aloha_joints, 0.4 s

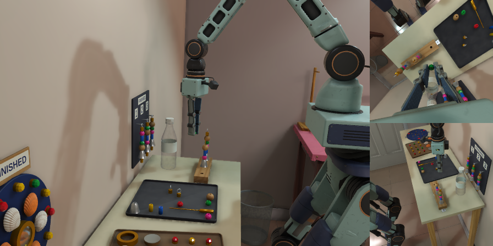R joints 9 33 0 110 0 37 11, 485 -66 179, 0 1 -100, 33 94 1, 17. Torso joints 389. Base. Camera 341 1151 499, 14 -96 -24, -99 -15 4
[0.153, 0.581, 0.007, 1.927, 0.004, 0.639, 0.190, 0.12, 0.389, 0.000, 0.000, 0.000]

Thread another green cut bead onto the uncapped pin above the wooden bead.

[0.259, 0.546, -0.010, 2.019, 0.011, 0.575, 0.107, 0.00, 0.389, 0.000, 0.000, 0.000]
